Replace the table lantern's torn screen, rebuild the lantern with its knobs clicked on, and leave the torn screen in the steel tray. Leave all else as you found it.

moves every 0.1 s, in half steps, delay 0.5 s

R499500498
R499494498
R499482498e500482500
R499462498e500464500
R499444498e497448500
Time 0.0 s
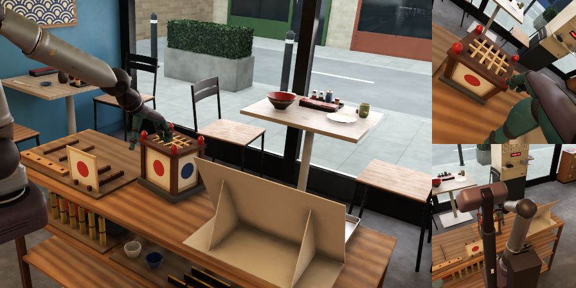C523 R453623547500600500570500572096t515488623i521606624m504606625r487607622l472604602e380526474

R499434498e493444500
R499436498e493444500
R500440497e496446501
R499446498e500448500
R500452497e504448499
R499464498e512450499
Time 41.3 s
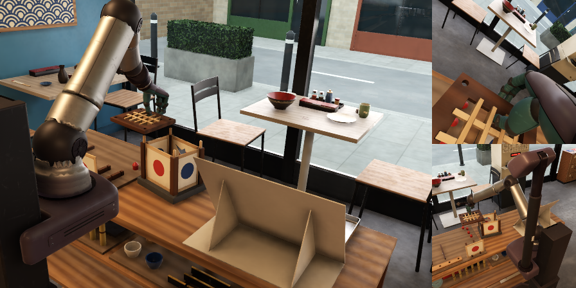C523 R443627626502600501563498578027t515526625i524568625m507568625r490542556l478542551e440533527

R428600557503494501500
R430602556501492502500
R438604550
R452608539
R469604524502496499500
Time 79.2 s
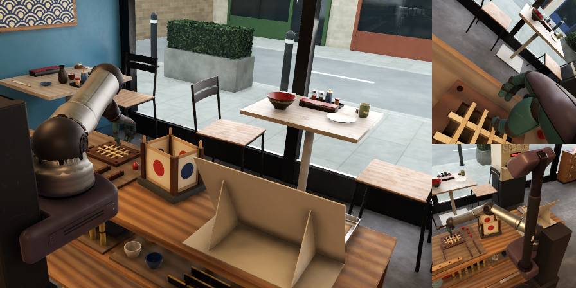C523 R409669654502600502555498584038t515520625i524574625m507574626r490541566l478539560e422578553

R501518497
R501530497
R500538496
R500536496t500508500i500495500m500494500
R501524497
R501512497t500508500i500495500m500494500
Rt500502499i500495500m500499499
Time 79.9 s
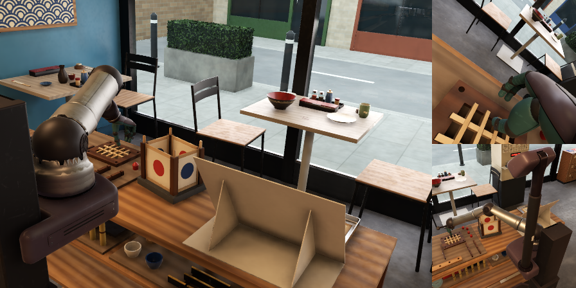C523 R409671654502600502555497584038t515520625i524574625m507574626r490541566l478539560e421580553

Rt501509498i499497500m499496499
Rt502523493i499491497m499490496r500500498l501501498
Rt504535487i498486495m499484494r500500497
Rt505538485i498483495m499483493l501500497
Rr500500497l500500497
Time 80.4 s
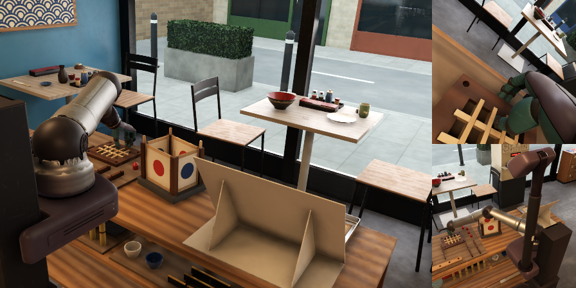C523 R409676654502600502555497584030t515524625i524569626m507569626r490541566l478539560e420584553

Rt504536485i498483495r500500497
R503498496l500500498
R503474496m500483493r500500497l500501498
R505444496
R511408490r500500497l500501498
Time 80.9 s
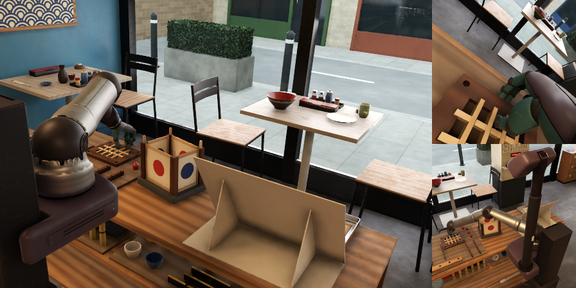C523 R409676654501600502555498584027t514526624i524568625m506568625r490541563l479539557e420584553

R521388479500502500500e533414482
R542386462500504500500r499501498l500501498
R557390448498506501500
R570394439498506501500
R573396436498506501500r500501499l500500499
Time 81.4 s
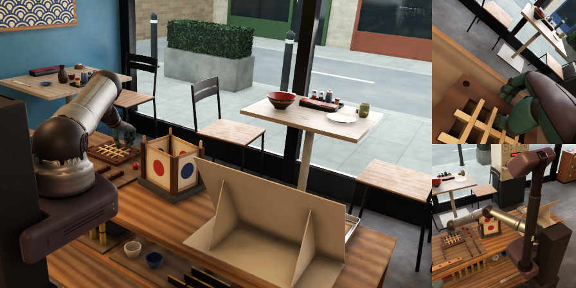C523 R409672654502600502555497584027t514526624i524568625m506568625r490541559l479541554e421578553

R573396436498506501500
R575398435496506502500e556412437
R580406430496506502500e556420433
R587418427496508502500e554426429
R594442419e549434427
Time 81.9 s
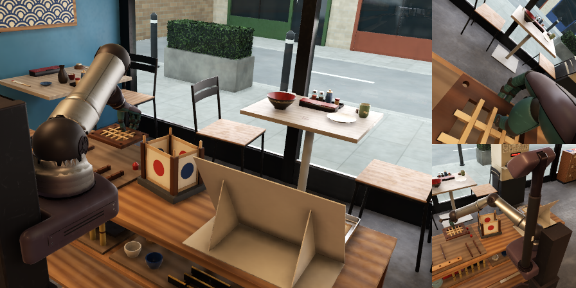C523 R419649646502600503557497582027t514526624i524568625m506568625r490541557l478542552e432555544

R598464414498506501500e547442428
R603482410498506501500e546452429
R607492408498508501500
R607496408496508502500
R607498408
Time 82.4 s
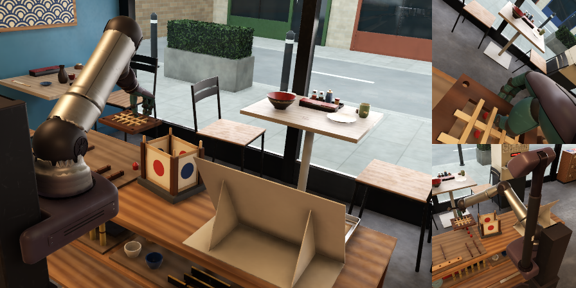C523 R436630632501600502561498579027t514526624i524568625m506568625r490542556l478542551e443537529

R607498408499506503500
R604498412499506503500e532474438
R588504424498506501500e530484452
R568510443498506501500
R539510466
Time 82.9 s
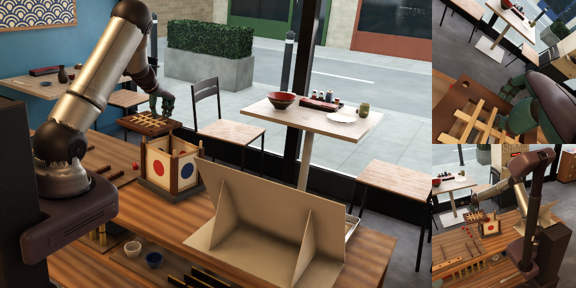C523 R458627614501600501565499576027t514526624i524568625m506568625r490542556l478542551e451527515

R520504481498502501500
hold
R500498496
hold
hold
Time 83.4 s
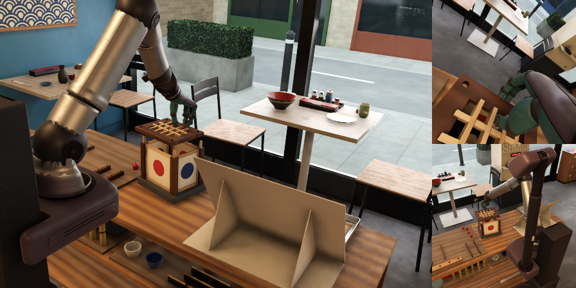C523 R476628598500600500568500573027t514526624i524568625m506568625r490542556l478542551e456523505

R499502498502502499500
R497506499504502498500
R496510497
R498512496
R501514497502500499500
R501516497
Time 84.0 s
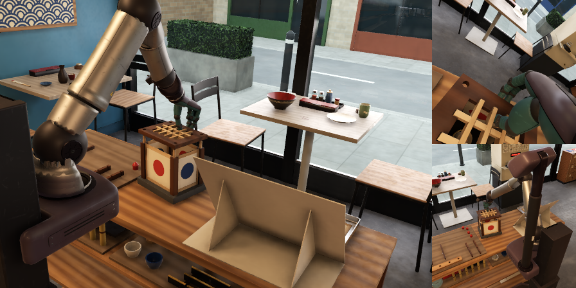C523 R478629597500600500569500573027t514526624i524568625m506568625r490542556l478542551e456523505

R499512498
hold
hold
hold
R500510496t505536486i497482494r500501499
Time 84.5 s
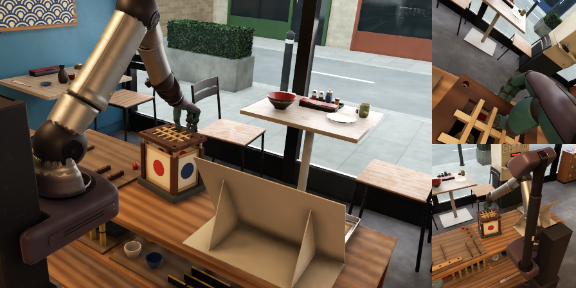C523 R478632598501600502569498573027t514526624i524568625m506568625r490542556l478542551e455524507

R500522496
R501528497
R501522497t503528491i499487496m499487496
R499512498t501510498i500495499m500496499
Rt500499500i500501500m500501500
Rt500497500i500503500m500503500
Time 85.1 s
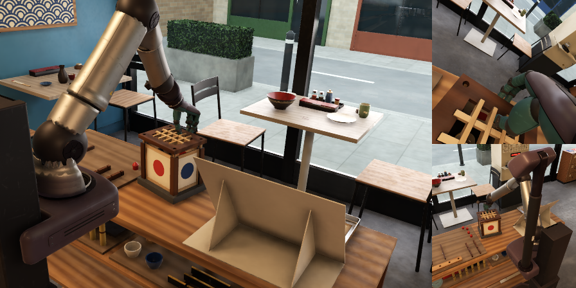C523 R477634597501600502569498572027t515526625i523568625m506568625r490543556l478542551e454525508

Rt500496500i500505500m500505500
Rt500493500i500507500m500507500r500498504l500499504
Rt501496500i500504500m500504500r500499503l500499503
Rt501499500i500501500m500501500r500498507l501498506
Rm500498500r500499504l501499503
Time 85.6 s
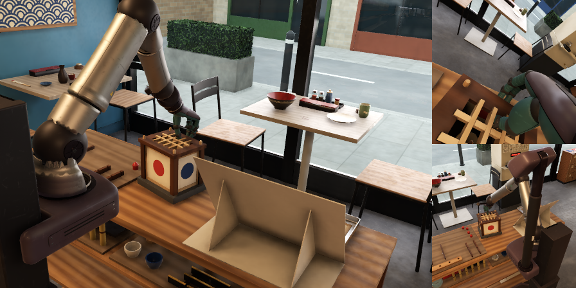C523 R477637598501600502569498573030t514524625i524569626m506569626r490543556l478542551e455526510

Ri500499500l500500503
Ri500499500m500499500r500500502l500500502
Rr500500502l501499502
Rr500500502l501499502
Rr500500502
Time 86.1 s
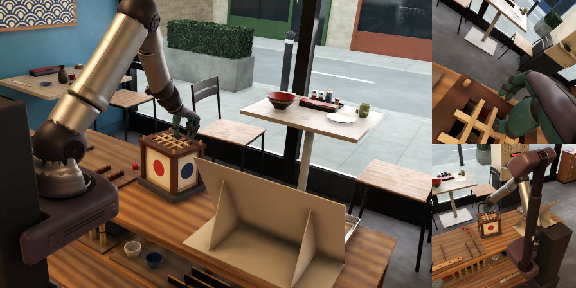C523 R477638598501600502569498573041t515519625i524575625m506575626r490541561l478540556e455526510

hold
R501484497
R501456497
R493434508t500505499i500498499m500498499
R476426529500498500500t501516497i499493499m500493498r500500499l500501499
R458442556t500506499i500498500m500497499r500500501l500501500e500506509
R440466583500496500500t501515496i499492499m500492498r500500498l500500498
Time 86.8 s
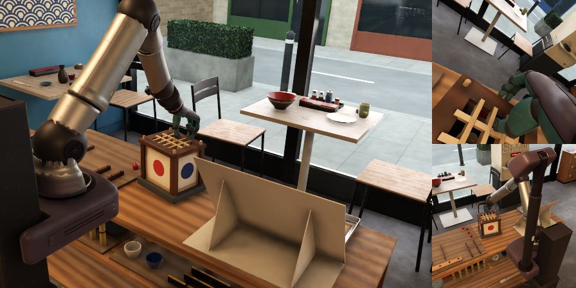C523 R477637598501600502569498573039t515519625i524574625m506574625r490540566l479539559e455526510

R428490599498494501500t500500501i500499500m500499500r500500501l500500501
R423502606t501509498i500495499m500495499r500500498l500500499
R425520603500494500500t499490502i501503501m500504502r500500501l500500501
R429538597
R436564587500494500500t499490502e482578587
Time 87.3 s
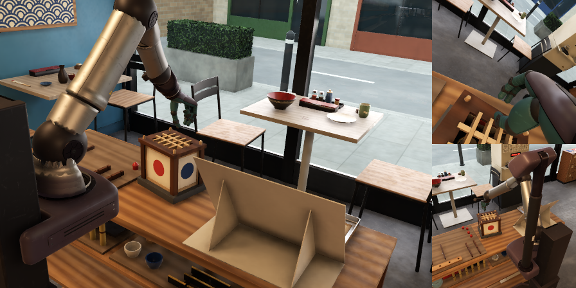C523 R472625605501600502568498573023t516531623i523569625m506568624r490540565l479539559e454525509

R445586575e483586584
R454602565501494502500
R460610555
R461614552502494499500
R461614552502494499500
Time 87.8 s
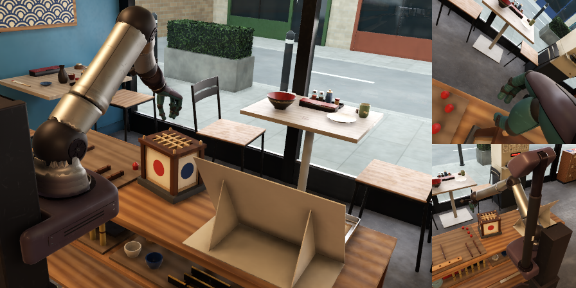C523 R457631627501600500565499576028t515526624i524569625m506569625r490540566l478539559e450537526

R465606546
R472590538500496500500e478594542
R479562526
R489532514
hold
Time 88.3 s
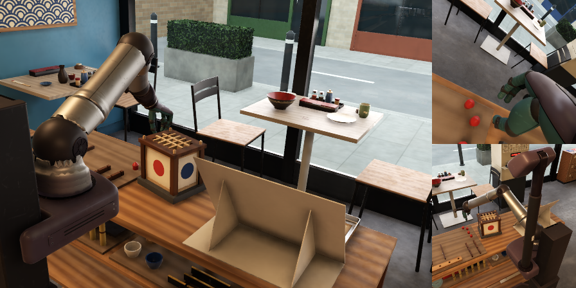C523 R447654640500600500562500578030t515524624i524569625m506570625r490540566l478539559e445556541

hold
hold
R501514497
R501530497
R499544498
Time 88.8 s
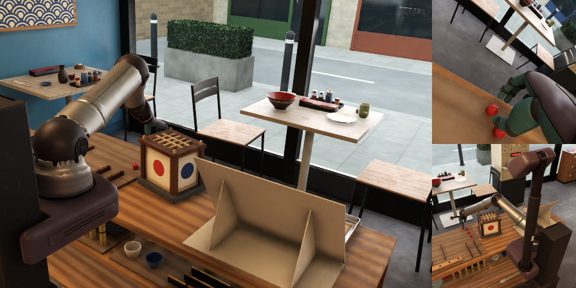C523 R443667646500600500561500579030t515524624i524569625m506570625r490540566l478539559e442569547

R499544498t500505500i500495500m500495500
R499534498
R501520497t500505500i500495500m500495500
Rt500504499m500498499
R500502496t501513496i499494498m500494497r500500498l501500498
Rt500503499i500498499m500498499r499500500l501500500
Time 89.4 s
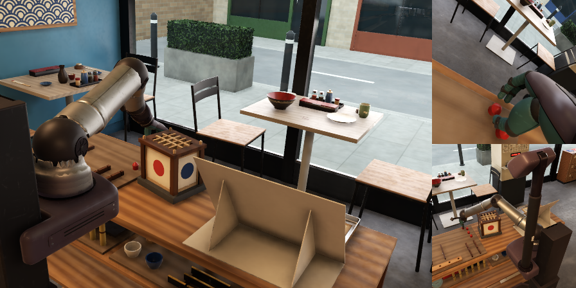C523 R443672646500600500561500579030t515525624i524569625m506570625r490540566l478539559e441573549

Rt501508498i499495499m500495499r500500498l500500499
Rt501514496i499492498m500492498r500500497l500500497
Rt502517494i498491497m499491497l501500497
Rt501515495r500500497
R501492497t501510497i499495498m500495498r500500497l501501498
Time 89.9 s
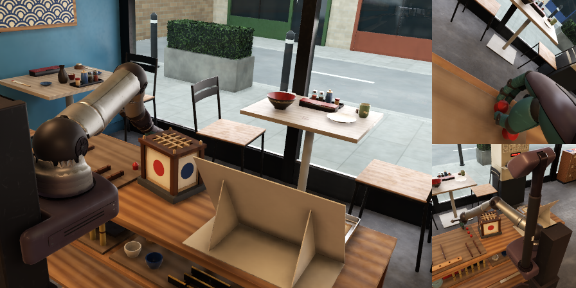C523 R443676646500600500561500579015t515533623i524562625m506563624r490540565l479539558e440575549

R501466497t500508498i500495499l500500498
R504436494t500507498i500496499m500496499r500501497l500500498
R512404483t500506498m500497499r500501497l500500498e521430474
R523384469t500505499i499498499l500501498e533412462
R534376455t500503499i499498500m500498499r499501499
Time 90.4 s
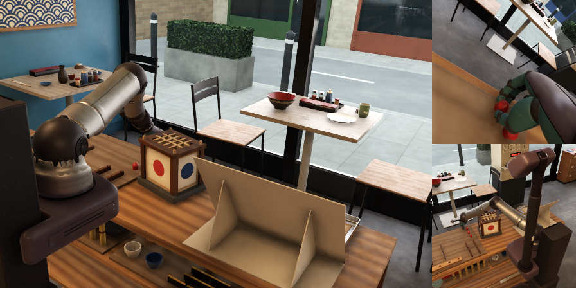C523 R443676646500600500561500579013t515533623i523561625m505562625r490540561l479539556e440575549

R540374445i500499500l500501500
R543374441r500501501
R545374438l500500501
R550380433r500500501e538412422
R557392426t500505499i499498499e539420416
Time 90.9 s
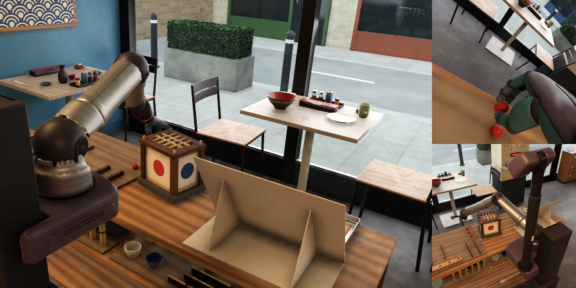C523 R445660644501600500561500579015t515532624i524561625m506562625r490541557l479540552e444560543

R568414411e539426410
R576438401m500497499e535432407
R583462391t501506499i500497500r500501499l500501499e532440406
R585480387e530448410
R588494384e526456412
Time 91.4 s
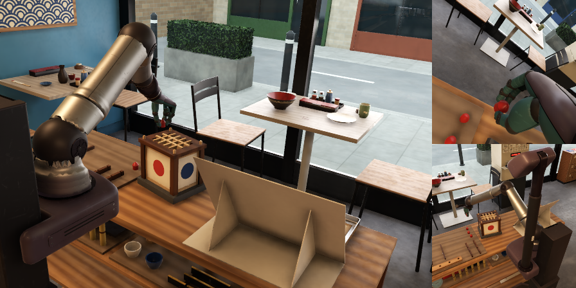C523 R455634632500600500561499579015t515532624i524562625m506562625r490542558l478541553e452539528

R590498383t500504499i499498499l501500500e523462415
R590500383t500502499m500498499r500500501l501499501e522468416
R587500386t500501500i500499500m500498500r500499502l501499502
R574502402m500499500r500499503
R559504420l500499502
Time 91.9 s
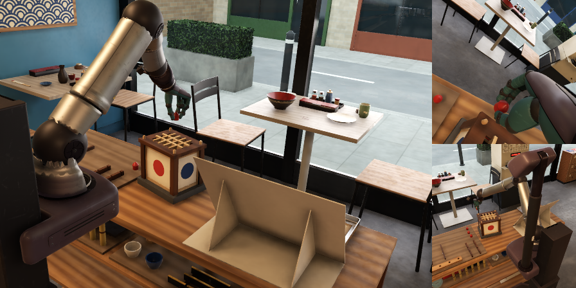C523 R471624611500600500561500579015t515532624i524562626m506562625r490542558l478542552e458526508

R535504449t500501500r500499502l500499502
Ri499500500r500499502l500499502
Rr500500502
Rr500500502l501500502
Rt500501500
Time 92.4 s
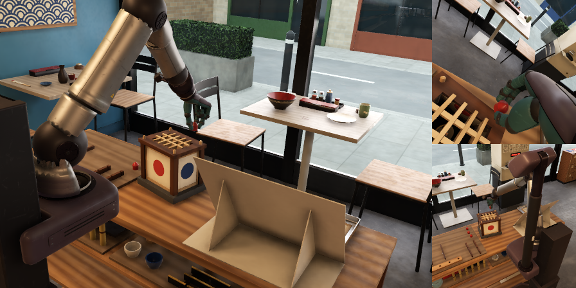C523 R489624588500600500561500579016t515531624i524562626m506562625r490541560l479540554e461521492

hold
Rm501500500r500500501
hold
Rl500500501
hold
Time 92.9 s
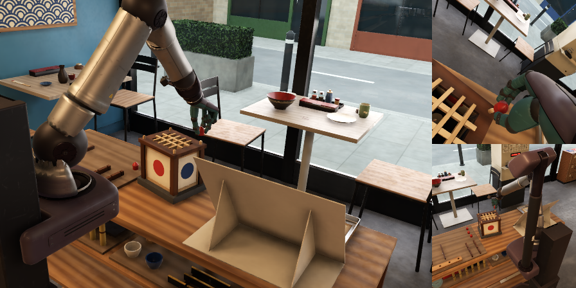C523 R492625584500600500561500579017t515530625i523562626m506562625r490541563l479539557e461520490

Rm499500500
hold
hold
R499514498
R499526498
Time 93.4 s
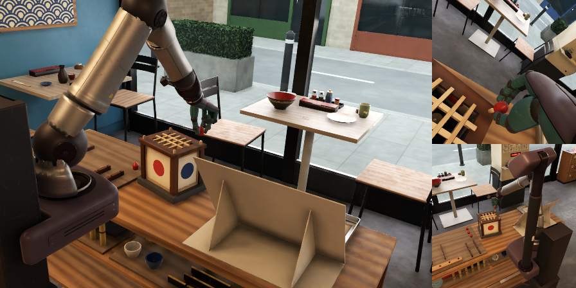C523 R492625584500600500561500579017t515530625i523562626m507563625r490541564l479539558e461520491

R497536499
R499534498
R499528498t500501500
R499522498t500499500i500501500m500501500
R499514498t500496500i500504500m500504500
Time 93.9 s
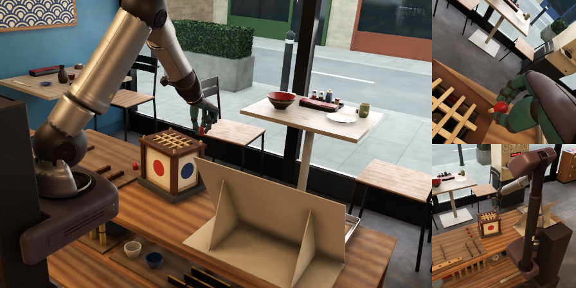C523 R492627584500600500561500579017t515530625i523562626m506563625r490541564l479539558e461521492

Rt500494500i500506500m500506500
Rt500490500i500511500m500509500r500500501
Rt500493500i500508500l500500501
Rr500500501
hold
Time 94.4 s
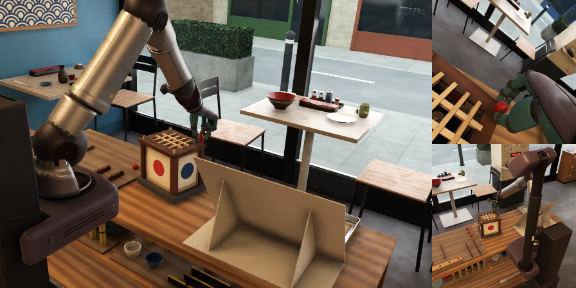C523 R492633584500600500561500579018t515530625i523563626m506563625r490541564l479539558e461522496

R501496497
R501484497r500500501
R501470497e507496479
R502456499
R504454505
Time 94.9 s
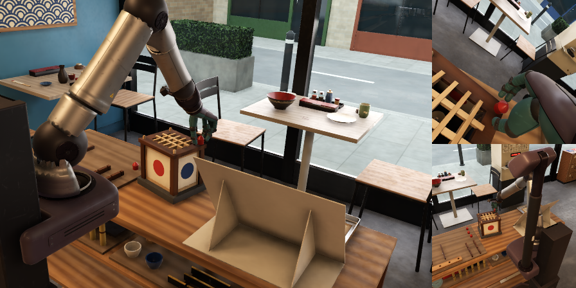C523 R492633584500600500561500579038t515520625i523573626m506573625r490541565l478539559e461522496

R517462521
R527476533
R526492532
R516506519
R505514506
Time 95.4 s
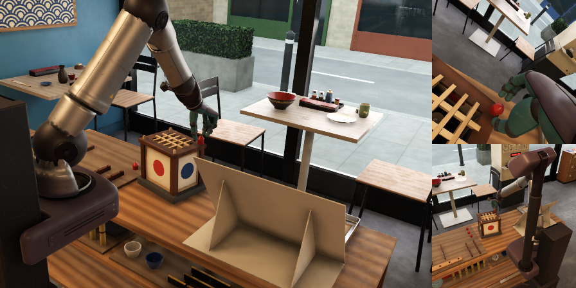C523 R492627584500600500561500579038t515520625i523574626m506573625r490541566l478539559e462521492

R500520500
R501524497
R501526497
R500526496
R501524497t501501500
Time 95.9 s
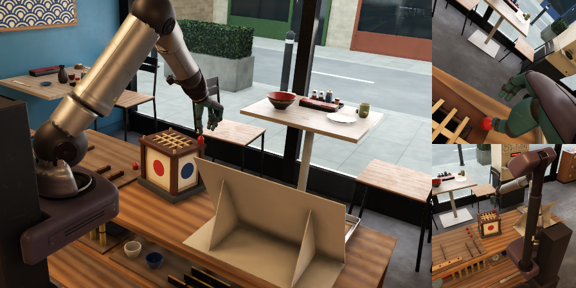C523 R496626589500600500561500579038t515520625i523574626m506573625r490541566l478539559e466524494

Rt502501500
Rt503501500
hold
Rt503501501
R495512503t502503500i500496499m500498499
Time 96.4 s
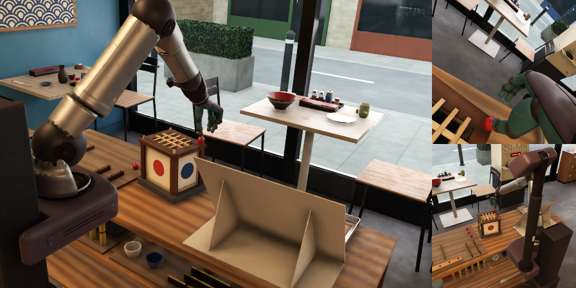C523 R496627590500600500561500580039t513520624i523574626m506573625r490541566l478539559e466525495

R482492513t502506500i500494499m500496499r500500498l500500499
R459484535e482496518
R430482561i500498500r500500498l501500498e473500540
R405486579t501505500i500497500m500497500e468506558
R394492589t500505499m500496499r500500498e463512571
R392496593t500504500m500498500r500500502l500500502e463520576
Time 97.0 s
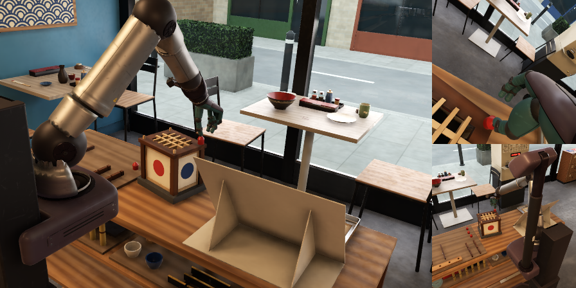C523 R495627590499600499561501579034t513521623i523570625m506571625r490541566l478539559e466525496

R393496592t500496501i500503500m500502501e463526576
R393504592e462534578
R396516588e462542581
R402540583e463552585
R417568572
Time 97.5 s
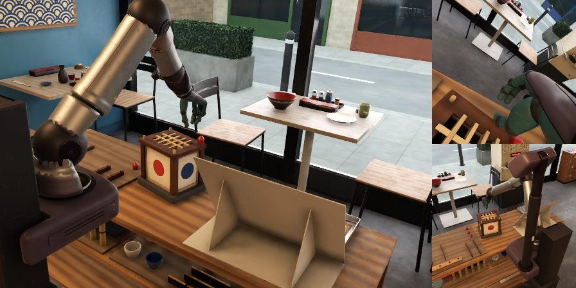C523 R478625606500600500561500579022t515529623i523566625m506566624r490541564l479539558e460527507

R434596557
R449618542
R460628533
R465632528e474586566
R469622524e477586558
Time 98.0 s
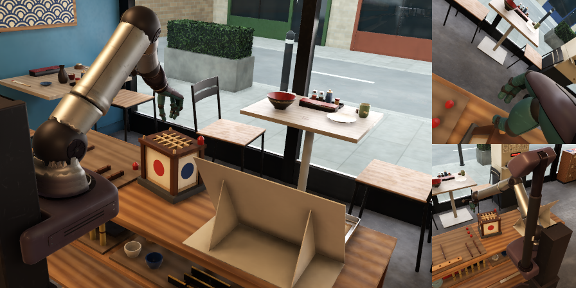C523 R455633626500600499561500579030t515524624i523569625m506569625r490541566l479539560e452536524

R474604519e481578547
R481574511
R489540505
hold
hold
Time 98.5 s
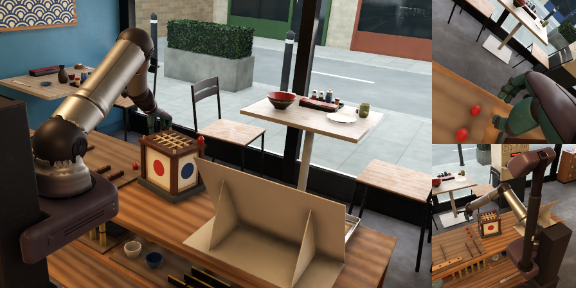C523 R447659634500600499561501579030t515524624i523569625m506569625r490541566l479539560e446553539

hold
hold
hold
hold
hold
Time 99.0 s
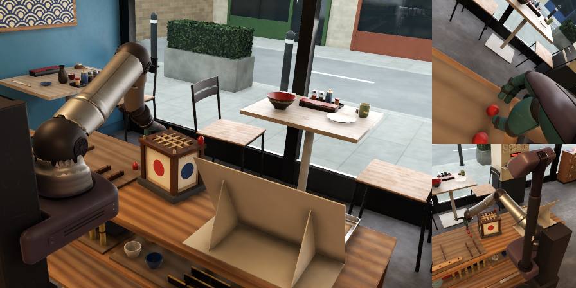C523 R445667635500600500561500579030t515524624i523569625m506569625r490541566l479539560e444560543

hold
R503512496
R503528496
R501542497
R499546498t500506500i500496500m500495500
R499534498
R501520497m500495500
R500508496t499500500i500501500m501500500
Rt500507498i500497500m500497499r500500499l500500499
Rt500501500m500499500r500499500l500499500
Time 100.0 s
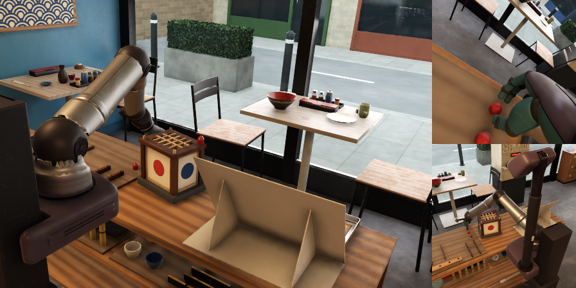C523 R445673635500600500561500579028t515525624i523568625m506568625r490541566l479539560e443563545

Rt501507498i500497499m500496499r500500499l500500499
Rt502515495i499494498m500493497r500500497l500500498
R501498497t502519493i499493497m500491496l501500497
R501484497t501514495i499494498m499493497r500500497l501501497
R501456497i499493498m499493497r500500497
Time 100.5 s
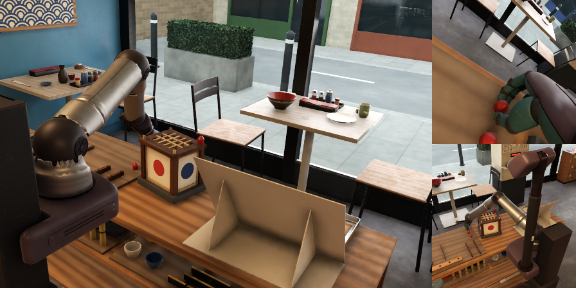C523 R445676635500600500561500579017t515531624i523564625m506563625r490540566l479539559e442565546

R504424494m500492497l501501498
R509398487r500500497l500500498e519436466
R516384479t500513496l500500498e526426456
R521376470t500513496m499493497r500501497l500500498e527420447
R524374466t500512496l500501498e525418441
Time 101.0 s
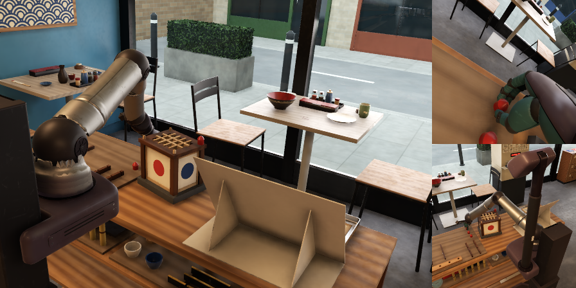C523 R445674635500600500561500579014t516534623i523564625m506562624r490540561l479540556e442564545

R523372464t500512497i499494499m500494498e523420438
R525372461t500511497i499495499r499501499l500501499e521426434
R528374457t500510497r499501499l500501499e520430430
R538392446t500508498i500496499m500495499e521434425
R552420428t499505498i500497499m500497499r500501499
